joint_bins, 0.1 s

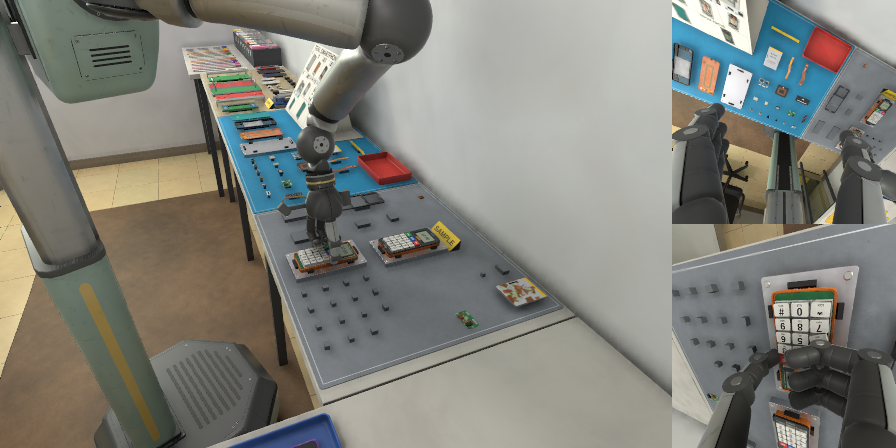R joints 81 49 -128 118 -74 -26 92, 308 -359 32, -11 -34 -94, 32 88 -35, 6, tips 0 -12 149, 23 11 108, 0 11 108, -23 11 108. L joints 130 4 -125 74 -72 47 -115, 594 52 430, 0 0 -100, 0 -100 0, 126, tips 0 76 145, 23 -74 147, 0 -74 147, -23 -74 147. Torso joints 882. Base. Camera -113 -866 557, 54 63 -56, 76 -65 0

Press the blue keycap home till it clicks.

128 128 128 128 128 128 128 0 128 130 128 128 128 128 128 128 128 128 128 128 128 128 128 128 128 128 128 255 128 128 128 128 128 128 128 128 128 128 128 128 128 128 128 128
